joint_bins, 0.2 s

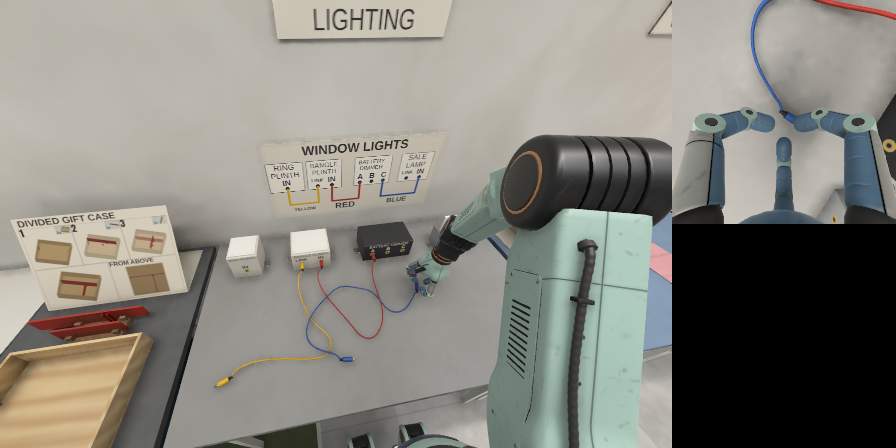R joints 23 30 111 20 34 -24, 415 -146 46, 4 13 -99, 97 -26 0, 24, tips 0 -20 132, 17 10 132, -17 10 132. Torso joints 270. Base. Head -9 43. Camera 55 197 704, 72 -12 -68, -16 -99 0

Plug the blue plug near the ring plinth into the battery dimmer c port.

127 136 130 135 117 138 43 128 128 128 128 128 128 128 128 128 128 128 128 128 128 128
